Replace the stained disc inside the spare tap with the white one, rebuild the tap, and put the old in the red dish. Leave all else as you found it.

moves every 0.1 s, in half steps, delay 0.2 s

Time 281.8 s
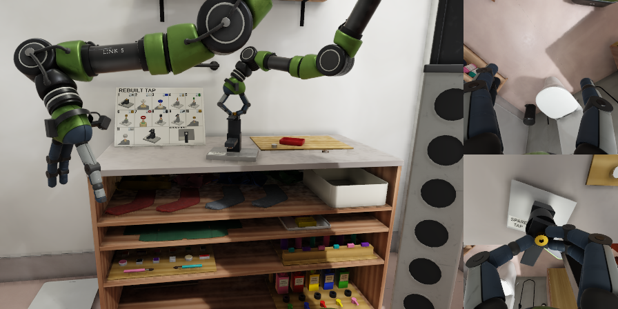C515 R503547586501600501587499549018t500481629i512515630m488517631e585491539 L428557398500600500581500442126t500575645i512426647m488426647e497482415

R503498499497376501500t500504501m500495500
R503498499497388501500t500504501i500498500
R503498499497440501500t500504498i500496498m500497498
R503498499497504501500t500511492i500490495m500491495
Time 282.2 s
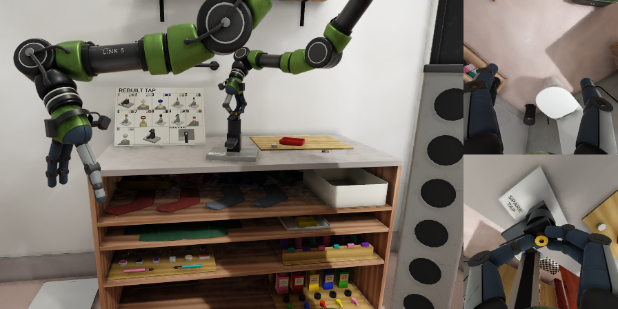C515 R503546586500600501542499591012t500484629i512514630m488514631e576483547 L428557398500600500581500442126t500575645i512426647m488426647e497482415

R503498499500562500500t500513491i500489495m500490494
R503498499500596500500t500507496i500494498m500494497
R503496499500612500500t500503499i500497499m500496498
R503496499499618502500t500501501i500499500m500498500
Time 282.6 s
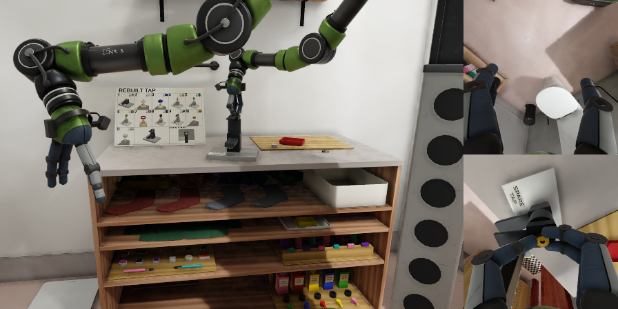C515 R503547586500600500544500590005t500488627i512509629m488512629e579486545 L427557398501600500581500442126t500575645i512426647m488426647e498482415

R502498501501618503500
R502498501501618503500
R502498501502618501500t500502499
R502498501502618501500t500501499i500499500m500498499
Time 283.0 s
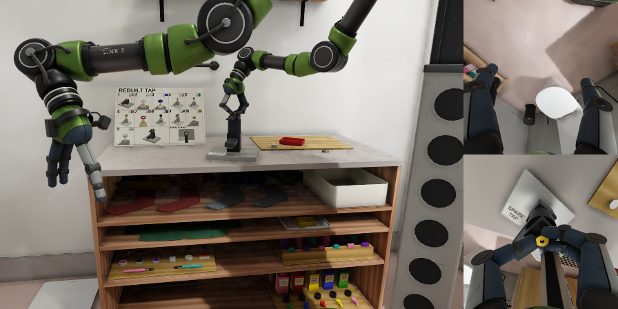C515 R503546586500600500594500535008t500486629i512510630m488512630e587492537 L428557398500600500581500442126t500575645i512426647m488426647e497482415

R502498501502606501500i500500499
R502498501501582503500t500501500i500500499m500499500
R501498498501532503500t500501500i500500499
R501498498499480502500t500499500i500501500m500501500
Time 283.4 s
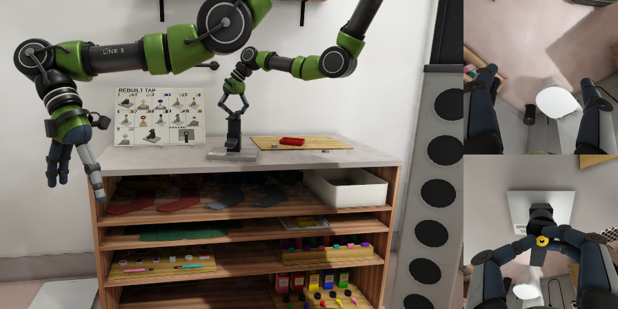C515 R503546586501600500598499480008t500486629i512510630m488512631e591495531 L428557398500600500581500442126t500575645i512426647m488426647e497482415

R504498498500432500500t500498500i500502500m500502500
R503500499500404500500t500496500i500503500m500504500
R503500499500388500500t500496500i500504500m500504500
R501498498499382502500
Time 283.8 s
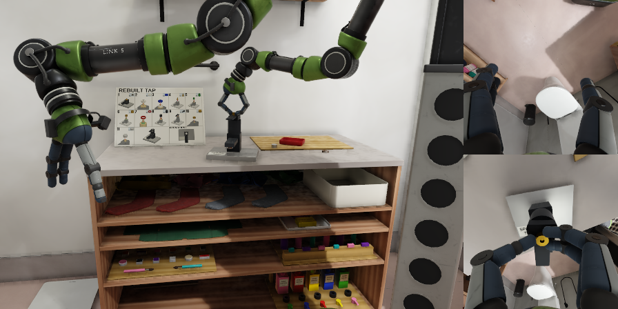C515 R503546586500600500600500491011t500484629i512512630m488514631e590495533 L428557398500600500581500442126t500575645i512426647m488426647e497482415

R501498498499380502500t500497500
R503498499499380502500
R503498499499380502500
R504498501497384501500t500503501i500497501m500496500
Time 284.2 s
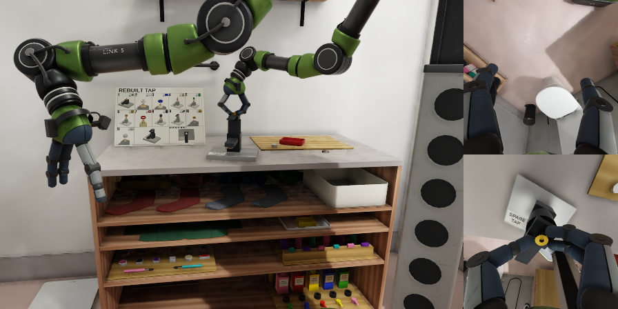C515 R503547586500600501578499562019t500480629i512515630m488517631e584490541 L428557398500600500581500442126t500575645i512426647m488426647e497482415

R503498499497396501500t500504501
R503498499498418499500t500504501
R503498499500468500500t500500501i500499500m500499500
R503498499500520500500t500508495i500493496m500493496
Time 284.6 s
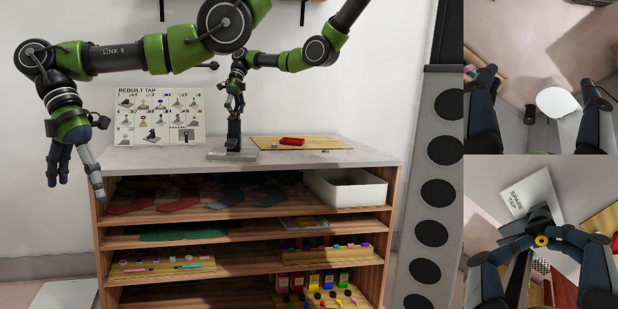C515 R503546586500600500534500594013t500483629i512513631m488514631e575483547 L428557398500600500581500442126t500575645i512426647m488426647e497482415

R503500499500568500500t500512492i500491495m500490495
R503498499500598500500t500506497i500495498m500494498
R502496501500612500500t500502499i500498499m500497499
R502496501499618502500t500502500i500498500
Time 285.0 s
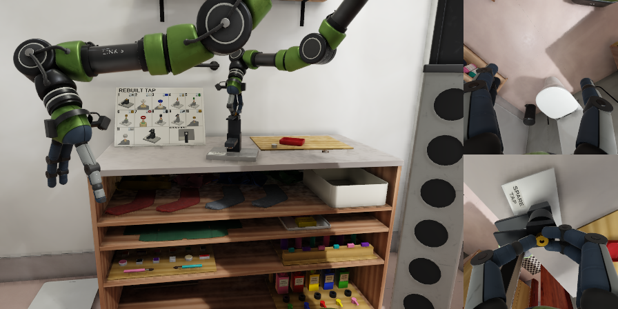C515 R503547586500600500544500590006t500487627i512510629m488511629e579486545 L427557398501600500581500442126t500575645i512426647m488426647e498482415

R502498501501618503500
R502498501501618503500t500502499i500499499m500498499
R503498499501618503500t500502499i500499499
R502498501501616503500t500501500m500499500
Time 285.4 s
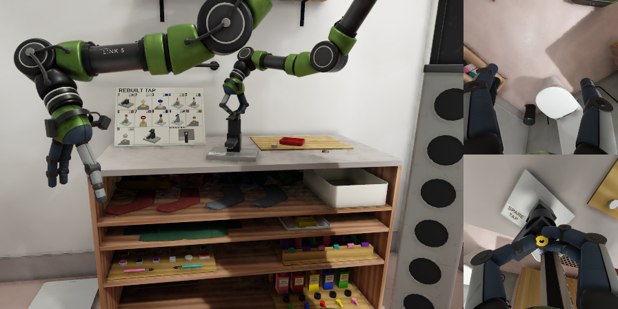C515 R503547586501600500590499543008t500486629i512510630m488511630e587492537 L428557398500600500581500442126t500575645i512426647m488426647e497482415

R502498501501606503500
R500498500501584503500i500499500
R501498498500532500500t500501500i500499500m500499500
R501498498500480500500t500499500i500501500m500500499
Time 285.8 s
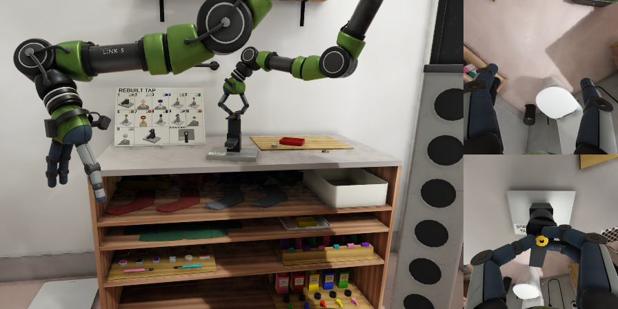C515 R503546586500600500598500480008t500485629i512510630m488512630e591495531 L428557398500600500581500442126t500575645i512426647m488426647e497482415

R503500499500432500500t500498499i500502499m500502499
R503500499500404500500t500496499i500504499m500503499
R503498499500388500500t500496500i500504500m500504500
R503498499499382502500
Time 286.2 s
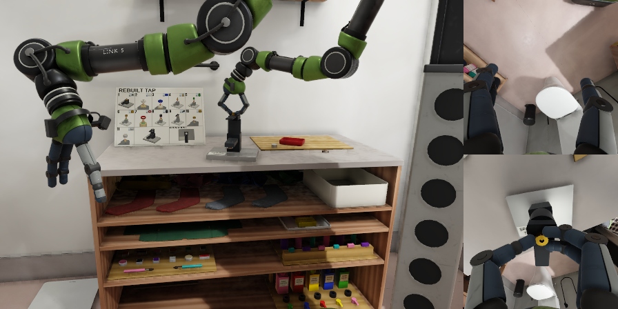C515 R503547586501600500600499499012t500483628i512512630m488513630e590495533 L428557398500600500581500442126t500575645i512426647m488426647e497482415

R503498499499380502500
R503498499499380502500t500499500
R501498498499380502500t500499500
R503498499497384501500t500503501i500497501m500496501
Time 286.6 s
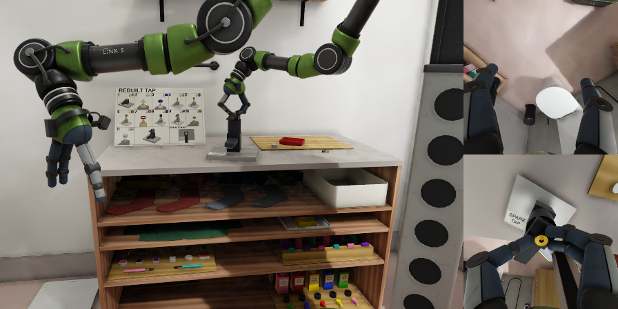C515 R503547586500600501584499555017t500481629i512515630m488516630e584490541 L428557398500600500581500442126t500575645i512426647m488426647e497482415

R503498499497396501500
R503498499498418499500t500504501m500497500
R503498499500468500500t500504498i500497498m500497498
R503498499500520500500t500512493i500490495m500491495
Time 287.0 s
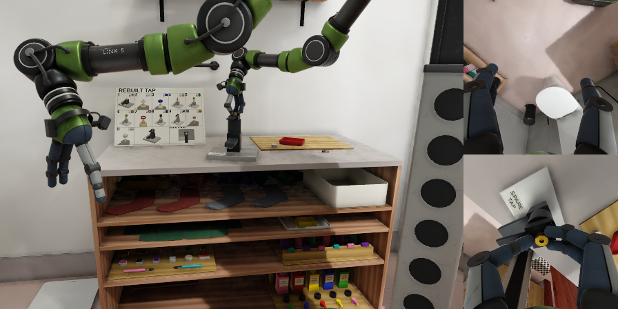C515 R503546586500600500534500594012t500483629i512513631m488513631e575483547 L428557398500600500581500442126t500575645i512426647m488426647e497482415

R503498499500568500500t500513491i500489494m500489494
R503498499500598500500t500507496i500494497m500493497
R502496501500612500500t500503499i500497499m500496499
R502496501499618502500t500500501i500499500m500498500
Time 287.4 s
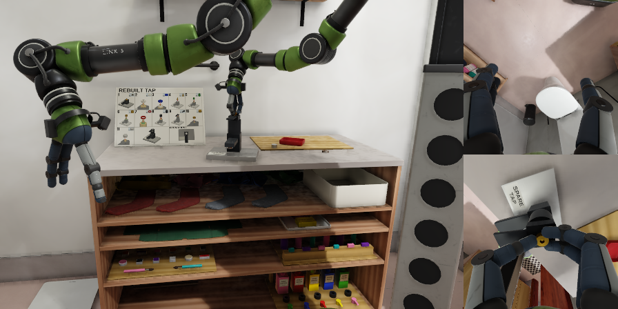C515 R503547586500600500544500590005t500487627i512509629m488511629e579486545 L427557398501600500581500442126t500575645i512426647m488426647e498482415

R502496501501618503500
R503498499501618503500t500500501i500500499m500498499
R503498499501618503500i500500499
R503498499501616503500
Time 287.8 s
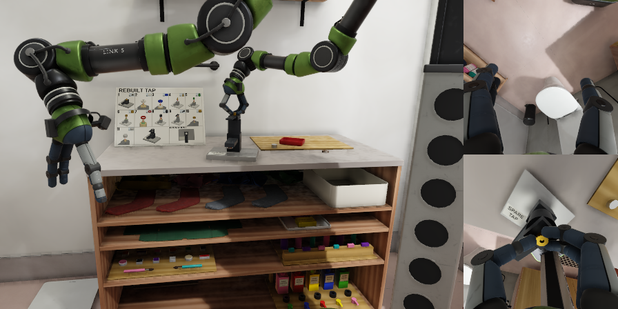C515 R503547586501600500590499543008t500486629i512510630m488512630e587492537 L428557398500600500581500442126t500575645i512426647m488426647e497482415

R502498501501604503500m500499500
R502498501502586501500t500500499i500500499
R502498501500554500500t500500499i500500499
R503498499500526500500t500499500i500501500m500501500
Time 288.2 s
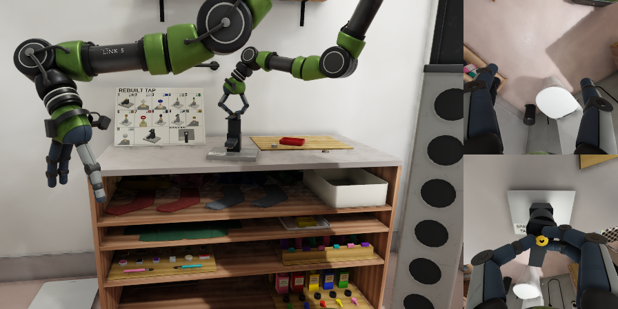C515 R503546586500600500598500480008t500485629i512510630m488512631e591495531 L428557398500600500581500442126t500575645i512426647m488426647e497482415

Rt500498501i500502500m500502500
R503498499t500496501i500504500m500503500
Rt500495500i500505500m500504499
hold
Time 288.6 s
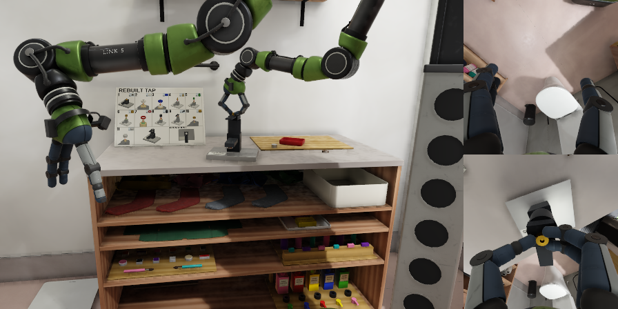C515 R503546586500600500593500464011t500484629i512512630m488514631e591496530 L428557398500600500581500442126t500575645i512426647m488426647e497482415

Rt500498500i500502500m500502500
hold
R503500499500478500500t500501500i500502500m500501500
R503500499500440500500m500501500
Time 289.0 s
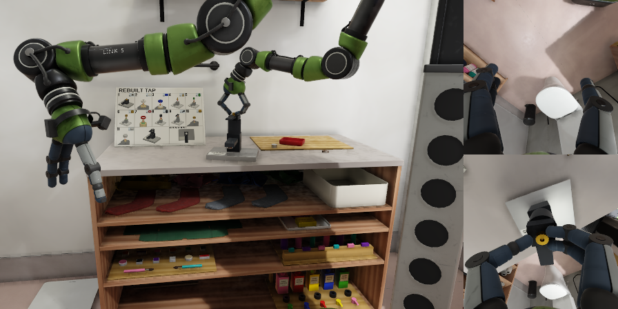C515 R503546586500600500593500464019t500480629i512516630m488517630e591496530 L428557398500600500581500442126t500575645i512426647m488426647e497482415

R503500499500406500500
R503500499499386502500
R503500499499378502500
R503498499499376502500t500501500
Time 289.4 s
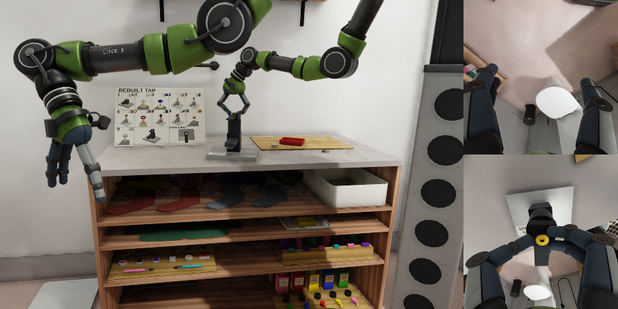C515 R503547586501600500600499497020t500480629i512518630m488518631e589494534 L428557398500600500581500442126t500575645i512426647m488426647e497482415

R503498499499376502500
R506500499499376502500
R507500497497376501500t500501499i500495500
R508500498498376499500
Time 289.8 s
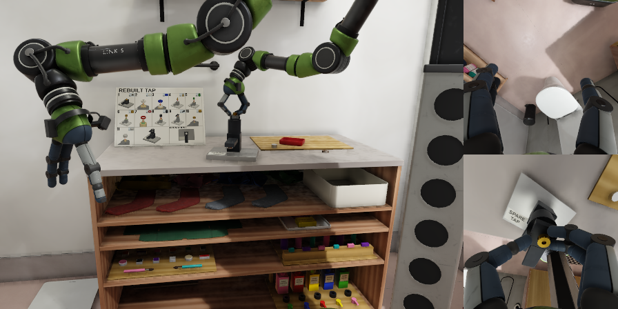C515 R503547586500600501578500563022t500479630i512518630m488518631e582489542 L427557398501600500581500442126t500575645i512426647m488426647e497482415

R512500496498410499500t500503498i500501500
R513500499498470499500t500513493i500496497m500492496
R512502500499534497500t500522486i500489493m500485492
R514502500499580497500t500528479i500483489m500480488
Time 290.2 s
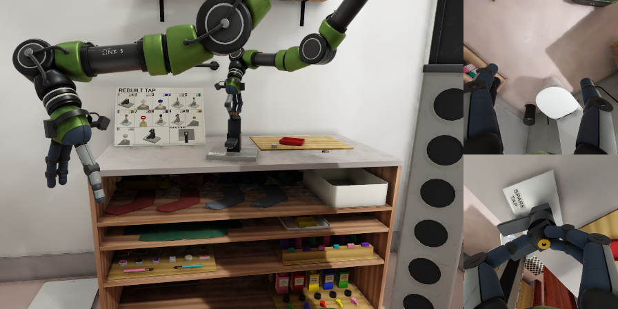C515 R502546585499600500527501596023t500477630i512515630m488519631e575482548 L427557398501600500581500442126t500575645i512426647m488426647e498482415

R512500503501604498500t500526481i500488493
R512500503501616498500t500525482i500494497m500478488
R510500507501620498500t500523484i500499502m500477488
R509500508500622500500
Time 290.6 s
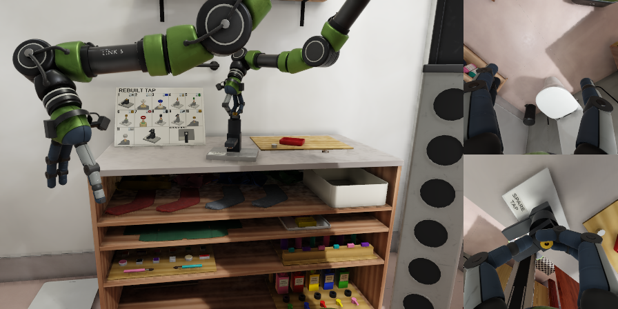C515 R502547585500600500563501577012t500481627i512501621m488519630e582488542 L427557397501600500581500442126t500575645i512426647m488426647e498482415

R510502507500624500500m500480488
R507500504502624501500t500516491i500498503m500485490
R505502503502614501500t500510497i500498504m500496501
R507502504502600501500t500507499i500499505m500499503
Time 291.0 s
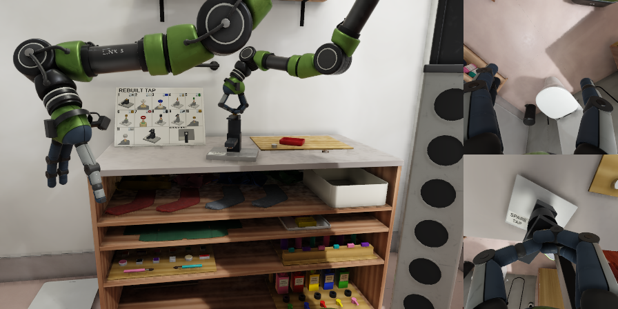C515 R503546586501600500599499511000t500494621i512500620m488500622e589494535 L428557398500600500581500442126t500575645i512426647m488426647e498482416

R508504503501562503500t500505499i500501504m500501502
R508506503501510503500t500498502i500508506m500507503
R507508500502456501500t500490505i500516507m500514505
R507508500500418500500t500487506i500518508m500516505
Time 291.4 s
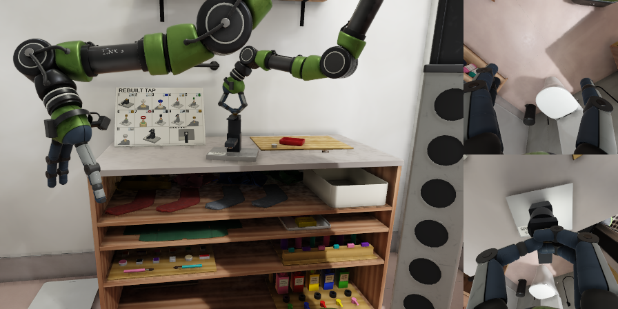C515 R503546586500600500596500471000t500494624i512500623m488502626e591495531 L427557398500600500581500442126t500575645i512426647m488426647e497482416

R507508500500396500500t500489504i500518507m500516505
R506508502500386500500i500518508m500514505
R506510502499382502500i500518508m500511503
R506508502499380502500i500518509m500501500
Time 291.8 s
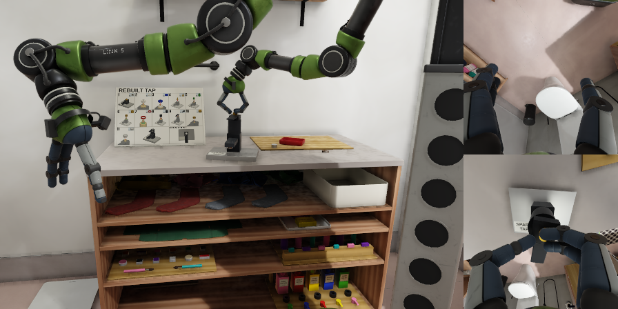C515 R503545586501600500599499515013t500482629i512509624m488516630e588493536 L428557398500600500581500442126t500575645i512426647m488426647e497482416

R506510502497380501500i500517509m500497499
R506510502497380501500i500516510
R505510503497388501500t500505500i500503506m500495499
R505510503497402501500i500501505m500495500
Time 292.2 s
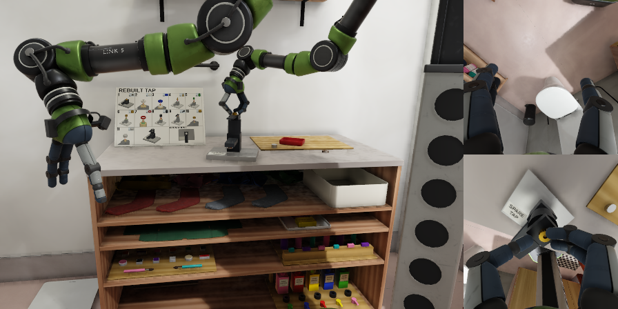C515 R503545585500600501567499575020t500481629i512516626m488520631e580487544 L428557398500600500581500442126t500575645i512426647m488426647e497482416

R506510502497442498500t500505500i500499504m500495500
R506510499497494498500i500500505m500496500
R504508498499546497500t500499500i500500505
R504510498499584497500
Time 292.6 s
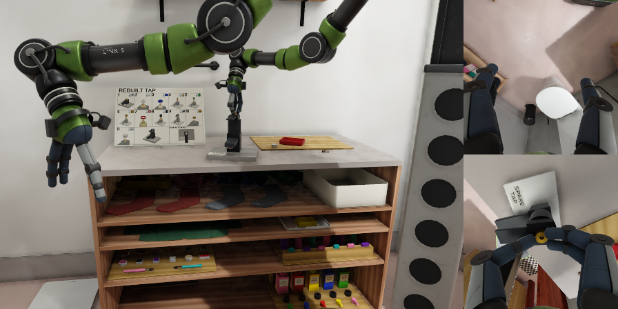C515 R503545586499600500524500597011t500485630i512513626m488514631e575482548 L428557398500600500581500442126t500575645i512426647m488426647e497482416

R506510499498608499500t500504498i500503504m500498499
R506510499500618500500t500511494i500500502m500494497
R504508501500622500500t500516490i500495498m500490494
R502502501500622500500t500512493i500492496m500490495
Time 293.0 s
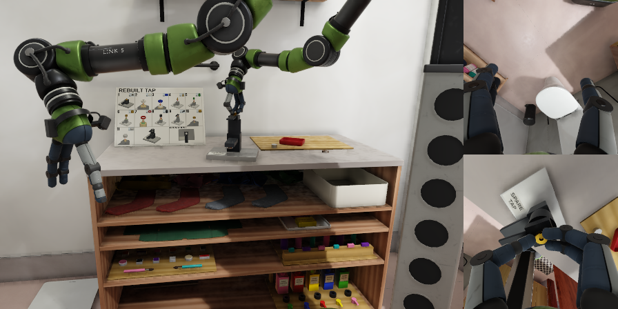C515 R503546586500600500563500577010t500486629i512513628m488513630e582488543 L428557398500600500581500442126t500575645i512426647m488426647e497482415

R502502501501622503500t500509495
R502502501501622503500t500508496i500492496m500492496
R502502501502614504500t500507497m500492497
R501500503501600503500t500506497i500493496m500493497
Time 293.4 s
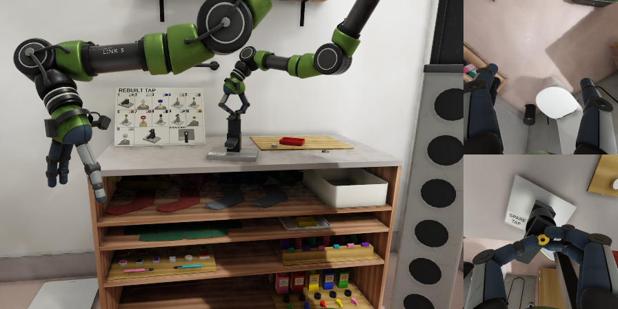C515 R504546586501600500599499511008t500488628i512514628m488513630e589494535 L428557398500600500581500442126t500575645i512426647m488426647e497482415

Rt500503498i500496498m500496498
R499502502502508501500t500500499i500499500m500499500
R500502500502456501500t500499500i500502500m500502500
R503502499502416501500t500498500i500503500m500503500
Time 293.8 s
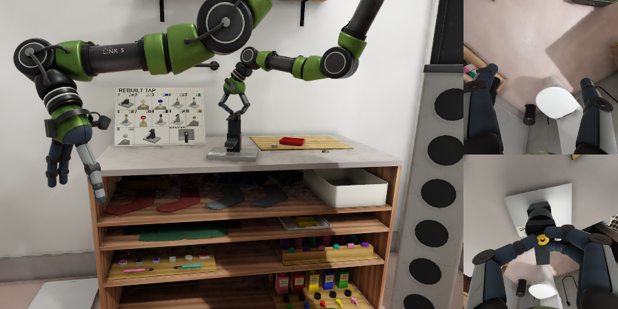C515 R503546586500600499596499470008t500487628i512513629m488513630e591495531 L428557398500600500581500442126t500575645i512426647m488426647e497482415

R503500499501396503500t500498500i500503500m500504500
R503498499501386503500t500498500m500503500
R503498499499382502500t500498500i500499500
R503498499499380502500i500499500
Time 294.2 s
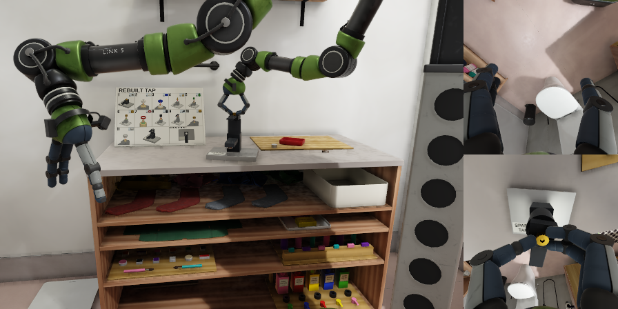C515 R503547586501600500599499515013t500485628i512516629m488515630e588493536 L428557398500600500581500442126t500575645i512426647m488426647e497482415

R503498499499380502500
R503498499499380502500
R502498501499388502500t500502502i500497502m500496501
R503498499497404501500
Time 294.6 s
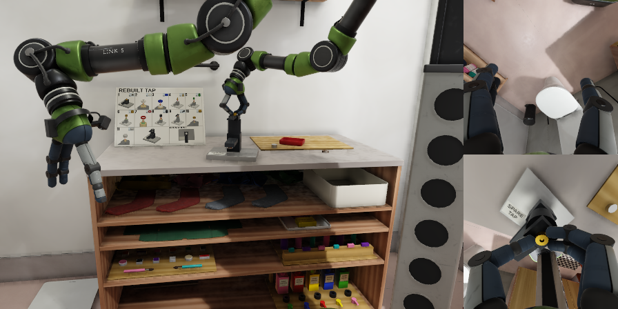C515 R504547586500600501567499575015t500484628i512516628m488516630e581487543 L428557398500600500581500442126t500575645i512426647m488426647e497482415

R503498499t500500502i500500502m500499501
R504500501498494499500t500506495i500496497m500496497
R503500499500546500500t500514489i500491493m500490493
R502500501500586500500t500511492i500493495m500492495
